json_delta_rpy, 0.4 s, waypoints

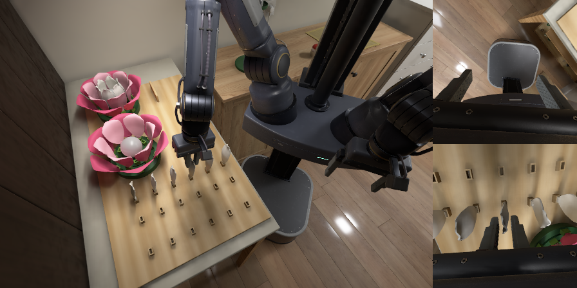R 365 -320 109, 11 -9 -99, 75 -65 14, 18. L 302 101 203, 0 0 -100, 0 -100 0, 100. Base. Camera 666 -121 684, -55 -22 -80, -39 92 2

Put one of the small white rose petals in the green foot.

{"right": {"position": {"x": 0.3, "y": 0.1, "z": -0.6}, "rotation": {"roll": -0.2, "pitch": 0.3, "yaw": 0.1}, "grip": 0.11}, "left": {"position": {"x": 0.1, "y": -0.4, "z": 0.0}, "rotation": {"roll": -0.1, "pitch": -0.1, "yaw": 0.0}}, "base": {"forward": -0.2, "left": -0.4, "turn_left": 0.1}}
